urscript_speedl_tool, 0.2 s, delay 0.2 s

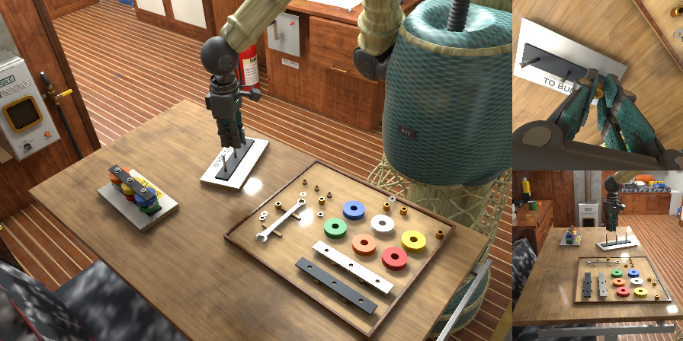R -123 671 928, 0 100 -1, -26 -1 -97, 11. Camera 1653, -6 64 76, 100 9 0

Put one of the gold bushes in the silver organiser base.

speedl(in_tool([-0.035, -0.059, 0.047, 0.00, -0.01, 0.30]), a=5)
rq_move(236)
